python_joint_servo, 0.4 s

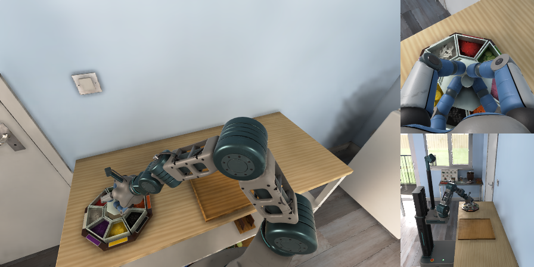R joints 63 -115 28 109 -4 -2 131, 463 310 103, 39 60 -70, 33 -80 -51, 20, tips 0 -16 153, 12 0 151, 0 23 156, -22 0 155. Torso joints 542. Base. Camera 20 135 723, 71 -26 -65, -34 -94 0
arm.servo_j([1.097, -2.008, 0.481, 1.906, -0.065, -0.041, 2.293])
arm.gripper.move(0.020)
arm.move_thumb(0.000, -0.016, 0.153)
arm.move_index(0.012, 0.000, 0.151)
arm.move_middle(0.000, 0.023, 0.156)
arm.move_ring(-0.022, 0.000, 0.155)
torso.move(0.542)
base.move(0.000, 0.000, 0.000)

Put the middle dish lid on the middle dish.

arm.servo_j([1.064, -1.990, 0.514, 1.876, -0.078, -0.049, 2.281])
arm.gripper.move(0.005)
arm.move_index(0.011, 0.000, 0.151)
arm.move_middle(0.000, 0.011, 0.151)
arm.move_ring(-0.011, 0.000, 0.150)
